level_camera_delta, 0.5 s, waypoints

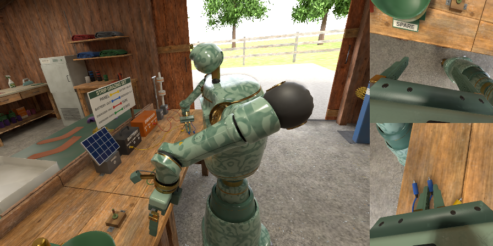R -29 654 1342, 7 87 -50, -99 2 -10, 11. L -112 471 415, -23 97 8, 30 -1 95, 110. Base. Camera 669, -4 40 92, 100 9 0

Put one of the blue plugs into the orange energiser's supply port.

R468419497500529499489 L500500500 B500500500
